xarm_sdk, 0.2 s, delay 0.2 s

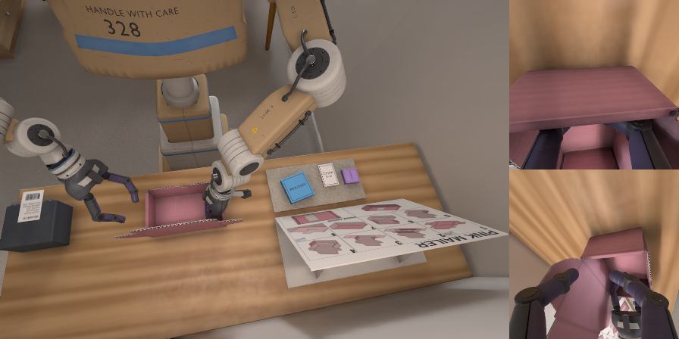R 425 -135 126, 42 41 -81, -86 45 -22, 40, tips 0 -28 146, 0 28 147. L 438 50 17, 11 -31 -94, 99 4 10, 0, tips 0 4 145, 0 -5 145. Base. Camera 618 104 754, -37 13 -92, 16 98 7
right.set_servo_cartesian([425.2, -135.2, 125.8, -164.5, 33.0, -109.0])
right.set_gripper_position(269)
right.move_thumb(0.0, -28.3, 146.2)
right.move_index(0.0, 28.1, 146.7)
left.set_servo_cartesian([437.8, 49.9, 17.4, 174.0, 18.2, 90.3])
left.set_gripper_position(0)
left.move_thumb(0.0, 4.1, 144.6)
left.move_index(0.0, -5.2, 144.7)
base.move(0.0, 0.0, 0.0)

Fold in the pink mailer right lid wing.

right.set_servo_cartesian([463.8, -181.0, 114.1, -178.7, 53.8, -119.4])
right.move_thumb(0.0, -28.4, 146.2)
right.move_index(0.0, 28.2, 146.2)
left.set_servo_cartesian([432.4, 51.5, 3.3, 174.9, 17.5, 90.6])
left.move_thumb(0.0, -24.8, 124.6)
left.move_index(0.0, 35.4, 113.8)
base.move(-0.1, -0.2, 0.0)
